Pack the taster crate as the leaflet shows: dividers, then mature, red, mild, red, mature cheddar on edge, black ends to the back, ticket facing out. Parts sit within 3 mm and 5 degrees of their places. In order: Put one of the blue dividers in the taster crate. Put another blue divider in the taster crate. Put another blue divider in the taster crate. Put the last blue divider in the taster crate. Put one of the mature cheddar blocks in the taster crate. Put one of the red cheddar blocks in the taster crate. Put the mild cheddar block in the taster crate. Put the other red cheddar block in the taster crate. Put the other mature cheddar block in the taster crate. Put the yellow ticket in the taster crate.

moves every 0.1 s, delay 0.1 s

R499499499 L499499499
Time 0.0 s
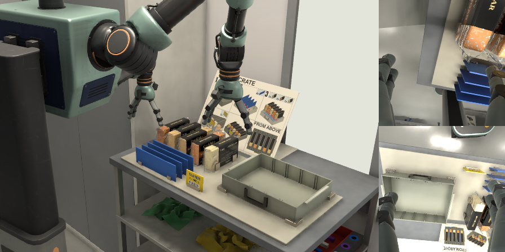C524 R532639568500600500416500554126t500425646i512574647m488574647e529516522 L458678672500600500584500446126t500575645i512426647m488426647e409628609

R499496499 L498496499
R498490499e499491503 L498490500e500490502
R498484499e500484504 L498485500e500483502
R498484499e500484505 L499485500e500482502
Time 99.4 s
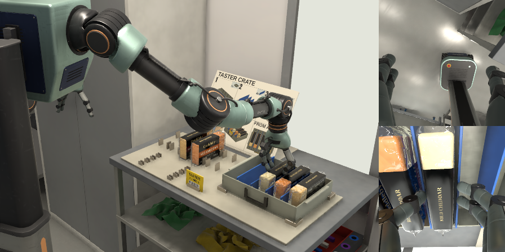C524 R577686586508599506427502569044t500469645i512530647m488530647e515612529 L386673678499600499594500465126t500575645i512426647m488426647e358634606

R490479508
R482477518
R471482530
R463490539500500501500
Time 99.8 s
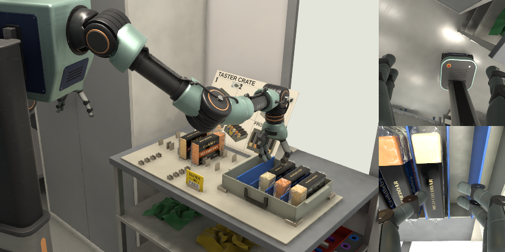C524 R574679590509599506427502569043t500469645i512530647m488530647e515611528 L386673677499600499594500465126t500575645i512426647m488426647e358634606

R460496543t500500501
R459498545
R460500543t500499500
R459501543
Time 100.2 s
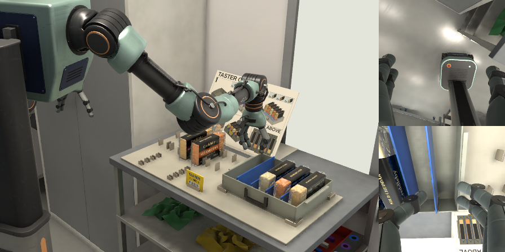C524 R557676608508600506427502569044t500469646i512530647m488530647e508619539 L386673678499600499594500465126t500575645i512426647m488426647e358634606

R459501542
R459502544500500501500
R459502544
R460501542
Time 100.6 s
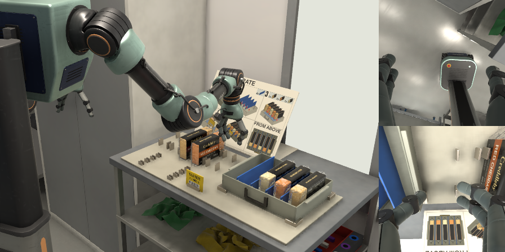C524 R542678625507600506427501569044t500469645i512530647m488530647e496625555 L386673678499600499594501465126t500575645i512426647m488426647e358634606

R464501538501500500500
R467500534
R477500524
R486500514
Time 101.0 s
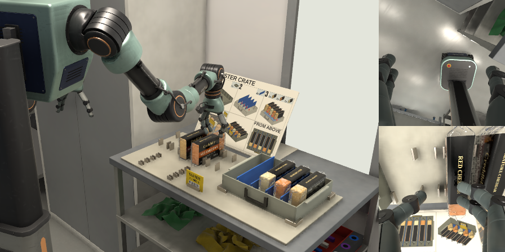C524 R525679645506600506427500569044t500469645i512530647m488530647e485625570 L386673678499600499594500465126t500575645i512426647m488426647e358634606

R493500506
R497499501
hold
hold
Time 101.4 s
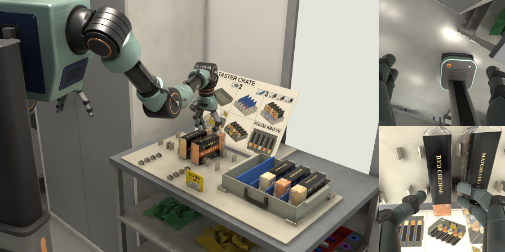C524 R521679649507600507427500569044t500469645i512530647m488530647e482624573 L386673678499600499594500465126t500575645i512426647m488426647e358634606

hold
hold
R500499499
R500500499
hold
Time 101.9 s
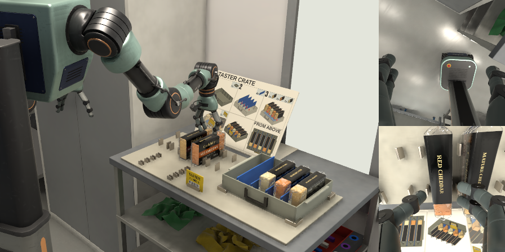C524 R521679649507600507427500569044t500469645i512530647m488530647e482624573 L386673678499600499594500465126t500575645i512426647m488426647e358634606

hold
hold
R500503499500500501500
R500509499
R500514499
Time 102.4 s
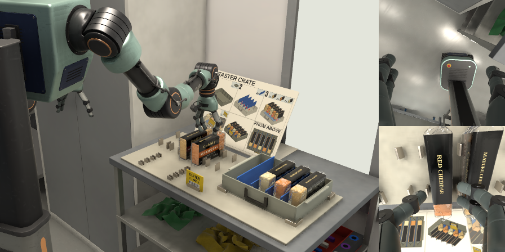C524 R521679649506600507427500569044t500469645i512530647m488530647e483624573 L386673678499600499594500465126t500575645i512426647m488426647e358634606

R499517499
R499514499500500500500
R499510499
hold
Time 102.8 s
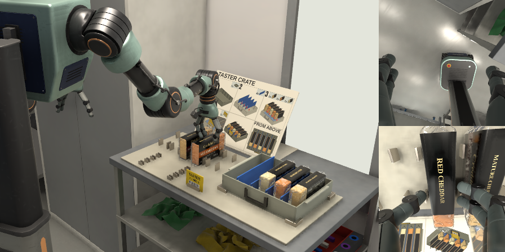C524 R521687649505600506427500569044t500469645i512530647m488530647e482623574 L386673678499600499594500465126t500575645i512426647m488426647e358634606

hold
hold
hold
Rt500508500i500495500m500495500
Rt500510500
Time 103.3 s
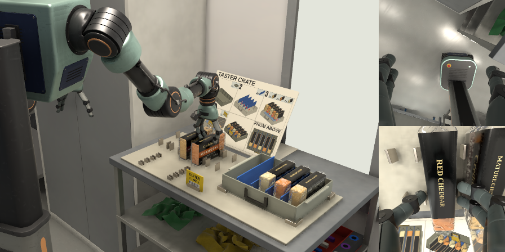C524 R521688649505600506427500569044t500469645i512530647m488530647e482623574 L386673678499600499594500465126t500575645i512426647m488426647e358634606

Rt500505500i500495500m500495500
R499499499t500501500i500499500m500499500
Rt500511496i500491497m500491497
Rt500522492i500483495m500483495
Rt500528487i500478492m500478492
Rt500527488
R499495499t500527489i500478493m500478493
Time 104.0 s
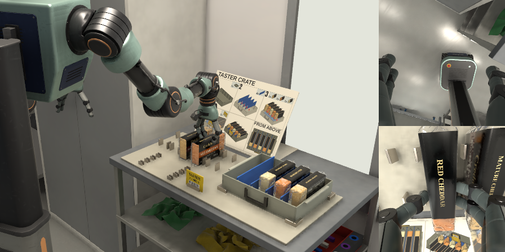C524 R521688649505600506427500569034t500475645i512526646m488526646e482623574 L386673678499600499594500465126t500575645i512426647m488426647e358634606

R499488499t500527489
R500475500
R500461499500501500500
R503457494500509500500
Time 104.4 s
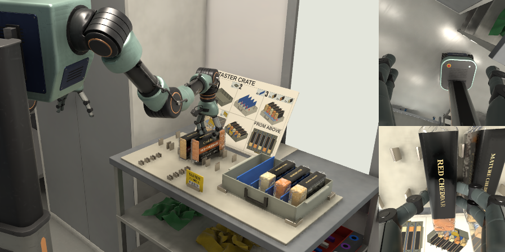C524 R522682649505600506428500569034t500475645i512526646m488526646e482624573 L386673678499600499594500465126t500575645i512426647m488426647e358634606

R510463486500522500500
R516475479500533500500
R519483476500540500500
R521487474501543500500
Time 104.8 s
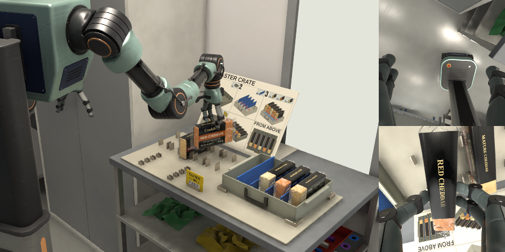C524 R527669643507600504457499590034t500475645i512526646m488526646e486623570 L386673678499600499594500465126t500575645i512426647m488426647e358634606

R521490474501543500500
R520491473500544500500
R520493474500543499500
R520494474500543499500
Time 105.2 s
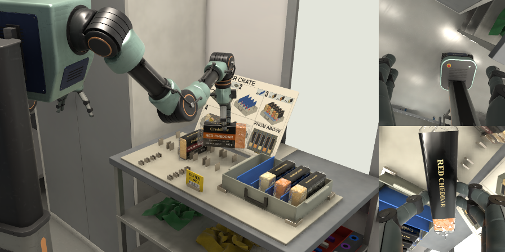C524 R536667632508600499521499598034t500475645i512526646m488526646e494623563 L386673678499600499594500465126t500575645i512426647m488426647e358634606

R520494475500543500500
R520494475501543500500
R521494473500544499500
R520494473500543499500
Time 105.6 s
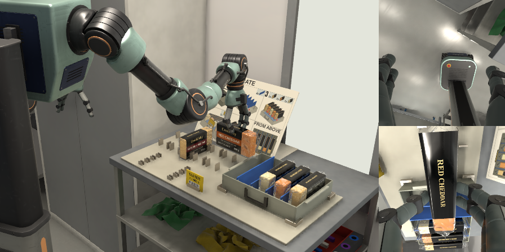C524 R546665621507600495576498565034t500475645i512526646m488526646e501621557 L386673678499600499594500465126t500575645i512426647m488426647e358634606

R519494474500543499500
R519494475500543499500
R520495475500543499500
R520496474501543499500
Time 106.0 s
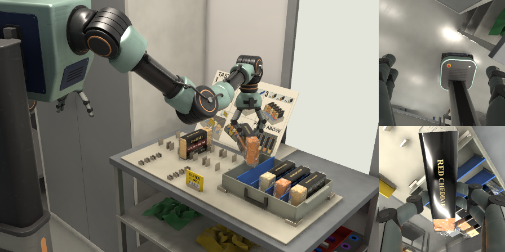C524 R554665611504600491599498514034t500475645i512526646m488526647e508617550 L386673678499600499594500465126t500575645i512426647m488426647e358634606

R520498474501542499500
R518499476500539499500
R515500479500534499500
R510502485500525499500
